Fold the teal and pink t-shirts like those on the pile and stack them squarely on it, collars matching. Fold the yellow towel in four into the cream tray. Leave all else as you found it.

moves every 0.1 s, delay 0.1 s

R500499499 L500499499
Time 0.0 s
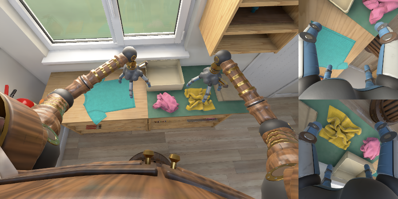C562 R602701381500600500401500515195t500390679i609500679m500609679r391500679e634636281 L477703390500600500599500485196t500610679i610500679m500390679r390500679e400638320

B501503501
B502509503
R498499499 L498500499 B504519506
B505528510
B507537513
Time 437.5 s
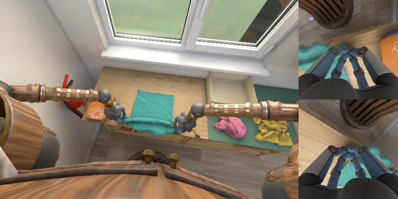C562 R557733314481598492407485534004t500488680i511499680m498512679r489499680e652607290 L451733332516598487405512472002t500510680i512498681m499489680r492500682e360605309

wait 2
R500500499t500524483i465501473m502466474r535501473 L501500499t500475483i462502472m501536472r537500471
R500501499t500509491i484501486m502484487r516501486 L501501499t500491492i482502486m501516487r514500489
R500502499t500491498i507501497m502507498r493501497 L500502499t500508497i506502496m501493496r491500495
R501502499t500486500i515501499m502515500r485501499 L500502499t500515500i514502499m501485499r485500498
Rt500485502i517502501m502516502r484502501 Lt500517501i516502500m501483501r479500501
Rt500491501i512501502m500511502r489501502 Lt500510501i512501501m501488502r487500501
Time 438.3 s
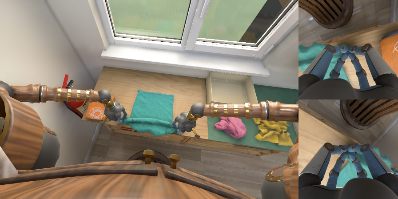C562 R557734314481598492407485533017t500480677i516499677m500517677r483500677e652608290 L451734332516598487405512472015t500518678i517500677m499483677r486500677e361605309

Rt500498500i504500501m500504501r496500501 Lt500503500i504500501m500496501
Lt500499500
Rm500499500r501500500 Lm500501500
Rt500501500
hold
R500499499 L500498499
R501493499501499500500 L499493499501501500500
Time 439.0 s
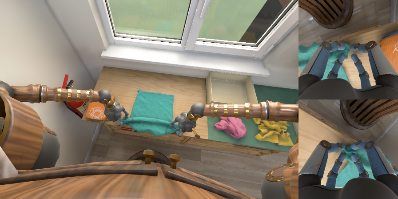C562 R557734314481598492407485533034t500473679i527500679m500527679r473500678e652608290 L451734332516598487405512472034t500527679i527500679m500473679r473500678e361606309

R503486499 L497486499502502501500
R504478499502498499500e505483505 L497478500502504501500
R504473500502497498500 L498473502503505501500
R502473505502497497500 L501473506504506501500
R501476510503497496500 L504476509504507502500
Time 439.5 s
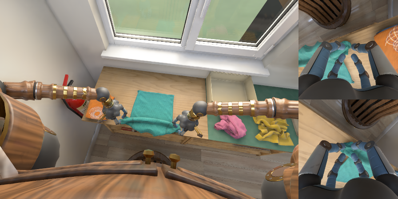C562 R559725315483598494406485530034t500473679i527500679m500527679r473500678e654601291 L450725333514598490403511477034t500527679i527500679m500473679r473500678e358599310

R500478516503498496500 L507478514504508503500e508483521
R500480521503498497500 L511479519504508502500e511483524
R499481526503497497500 L514481524504507502500
R499483529503498497500 L515483527504507502500
R497488525502499497500 L514487523503506502500
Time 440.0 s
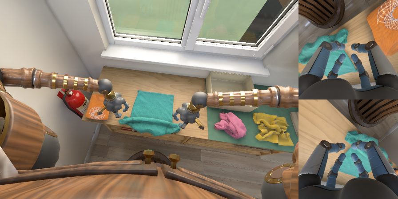C562 R559712327490600499403491524034t500473679i527500679m500527679r473500678e652591300 L455713344509600496401508493034t500527679i527500679m500473679r473500678e363589322

R498493518501499498500 L511492515502504501500
R499496509501499499500 L506496507
R500498502 L501498501501500500500
hold
hold
